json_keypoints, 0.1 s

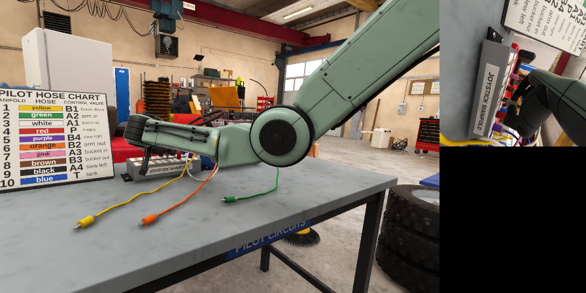R 821 28 939, 20 -90 -38, 98 20 6, 2, tips 24 40 128, 24 69 131, 8 55 75, -14 53 67. Camera 133 435 1100, 71 -68 -18, -69 -73 4
{"arm": {"points": [796.6, 136.8, 984.0, 809.9, 26.1, 938.3, 831.9, 30.5, 939.5], "thumb": [23.7, 40.1, 127.7], "index": [24.4, 68.5, 130.7], "middle": [8.5, 54.7, 75.0], "ring": [-14.1, 52.6, 66.8]}}

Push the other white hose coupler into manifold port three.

{"arm": {"points": [796.7, 136.9, 980.9, 811.2, 26.4, 935.2, 830.8, 30.4, 936.3], "thumb": [24.7, 48.9, 123.7], "index": [25.8, 59.4, 125.5], "middle": [8.5, 54.7, 75.1], "ring": [-14.1, 52.5, 66.9]}}
